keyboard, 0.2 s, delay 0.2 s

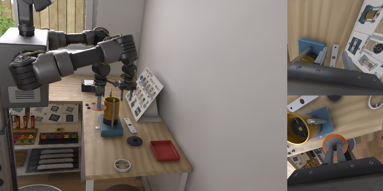R -172 585 1179, 0 100 0, 16 0 -99, 12. L -36 651 1446, -1 100 0, 96 1 27, 48. Base. Camera 1556, 5 39 92, 99 -13 0

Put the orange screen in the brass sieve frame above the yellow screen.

R> d19 r7 w38 x12 L> d2 f3 w2
